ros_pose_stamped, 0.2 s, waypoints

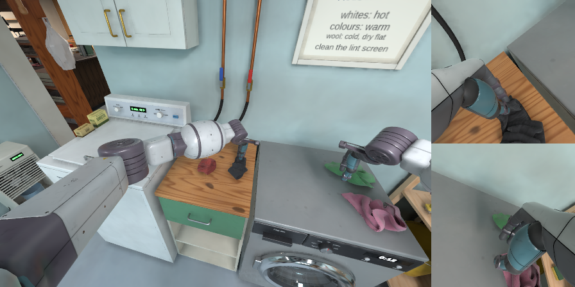R 710 -439 1009, -1 0 -100, 91 -42 -1, 36, tips 21 30 153, 30 86 154, 6 86 154. L 888 -23 890, -3 1 -100, -98 20 4, 0, tips 21 -48 154, 29 -67 155, 4 -62 155. Base. Head 9 37. Camera 163 13 1520, 79 12 -61, 15 -99 0
right_pose: {position: {x: 0.7097, y: -0.4391, z: 1.0091}, orientation: {x: -0.843, y: -0.538, z: 0.002, w: 0.004}}
right_gripper: {position: 0.0360}
right_thumb: {thumb_x: 0.0213, thumb_y: 0.0298, thumb_z: 0.1531}
right_index: {index_x: 0.0298, index_y: 0.0860, index_z: 0.1541}
right_middle: {middle_x: 0.0055, middle_y: 0.0863, middle_z: 0.1541}
left_pose: {position: {x: 0.8883, y: -0.0235, z: 0.8897}, orientation: {x: 0.631, y: -0.775, z: -0.015, w: 0.010}}
left_gripper: {position: 0.0000}
left_thumb: {thumb_x: 0.0214, thumb_y: -0.0477, thumb_z: 0.1545}
left_index: {index_x: 0.0294, index_y: -0.0672, index_z: 0.1555}
left_middle: {middle_x: 0.0044, middle_y: -0.0620, middle_z: 0.1549}
base: {forward: 0.0000, left: 0.0000, turn_left: 0.000}
head: {pan: 0.151, tilt: 0.651}

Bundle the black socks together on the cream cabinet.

right_pose: {position: {x: 0.7091, y: -0.4389, z: 1.0083}, orientation: {x: -0.843, y: -0.538, z: 0.003, w: 0.004}}
right_gripper: {position: 0.0362}
right_thumb: {thumb_x: 0.0213, thumb_y: 0.0296, thumb_z: 0.1528}
right_index: {index_x: 0.0297, index_y: 0.0868, index_z: 0.1540}
right_middle: {middle_x: 0.0055, middle_y: 0.0872, middle_z: 0.1538}
left_pose: {position: {x: 0.8813, y: -0.0218, z: 0.9027}, orientation: {x: 0.624, y: -0.781, z: 0.006, w: -0.004}}
left_thumb: {thumb_x: 0.0244, thumb_y: -0.0794, thumb_z: 0.1416}
left_index: {index_x: 0.0289, index_y: -0.0472, index_z: 0.1472}
left_middle: {middle_x: 0.0063, middle_y: -0.0521, middle_z: 0.1496}
base: {forward: -0.0008, left: 0.0000, turn_left: 0.000}
